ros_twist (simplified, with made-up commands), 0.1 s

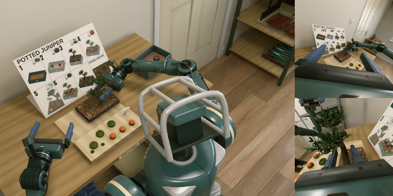R 565 -59 922, -11 98 -18, 99 10 -1, 42. L 405 229 1107, 66 -75 -7, -75 -66 4, 110. Base. Camera -284 447 1957, 48 -47 -74, -70 -72 0

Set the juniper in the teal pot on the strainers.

right_twist: {linear: {x: 0.000, y: 0.000, z: 0.000}, angular: {x: 0.00, y: 0.00, z: 0.00}}
right_gripper: {position: 0.020}
left_twist: {linear: {x: 0.000, y: 0.000, z: 0.000}, angular: {x: 0.00, y: 0.00, z: 0.00}}
left_gripper: {position: 0.110}
cmd_vel: {linear: {x: 0.000, y: 0.000}, angular: {z: 0.00}}
